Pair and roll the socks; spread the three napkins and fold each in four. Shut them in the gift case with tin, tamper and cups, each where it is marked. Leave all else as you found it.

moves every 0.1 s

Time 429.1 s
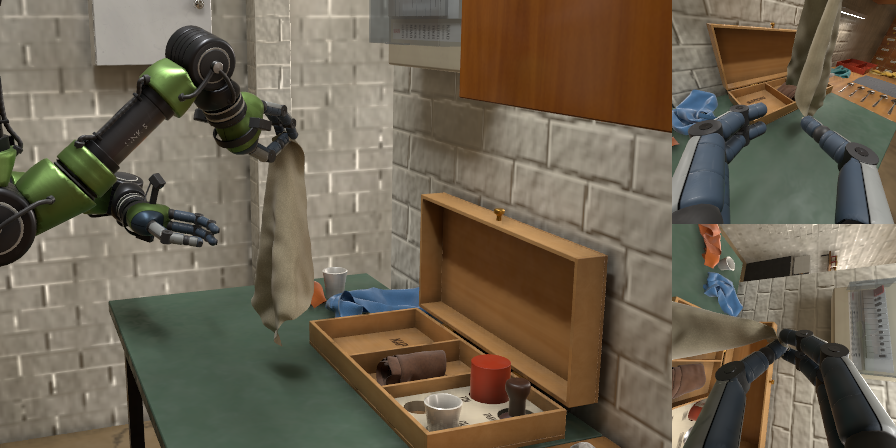C513 R481544592549526583513403522000t500495645i512504647m488502648e392562520 L443595630590522463462500408035t500526645i512474646m488474646e337560610

R499495489500490500500 L528504494499509497500t500495499i500505499m500504500
R499495489500490500500 L527504493498509497500t500501501i500500501m500500501
R499495489500490500500 L526504491498509497500i500499500
R499495490500491500500 L525504489498509497500
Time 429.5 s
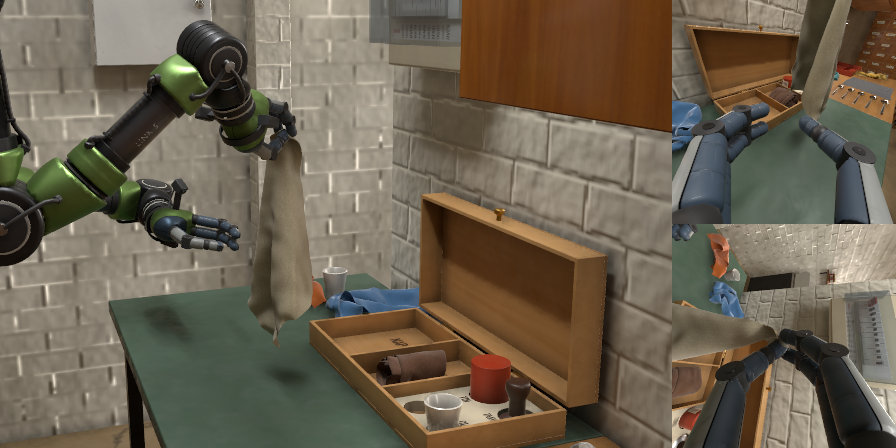C513 R481543589539526589511403524000t500495645i512504647m488502648e395562521 L453597627587518453452500412033t500526646i512475647m488475647e345562619

R499495490500491500500m500479488 L525503487499509497500t500501500
R498495491500492500500 L525503486499508497500
R498496491500492500500 L524503484499508498500
R499496492500492500500 L523503483499508498500
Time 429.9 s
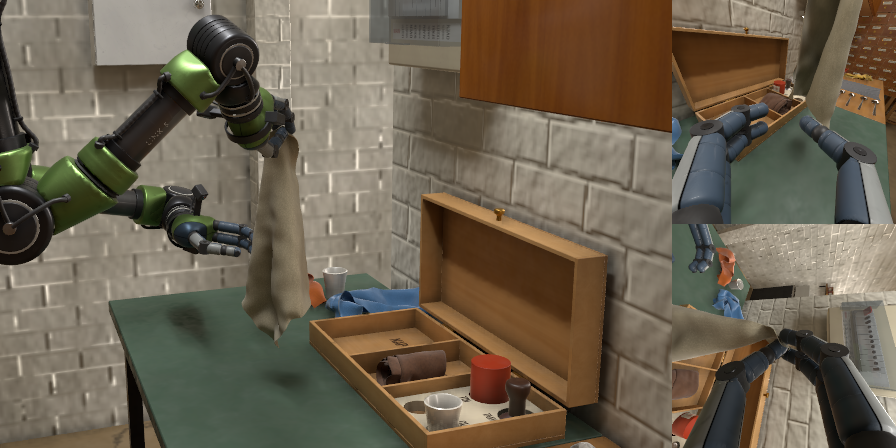C513 R481541586530526592508403525000t500495645i512504647m488502648e398562522 L461598622582514445444500417034t500526646i512475646m488475647e354562625

R499496492500492500500 L521502482499508498500
R499496493500492499500 L521502481499507498500
R499496493500493499500 L519502480499507498500
R499497494500494500500 L516502482499506499500
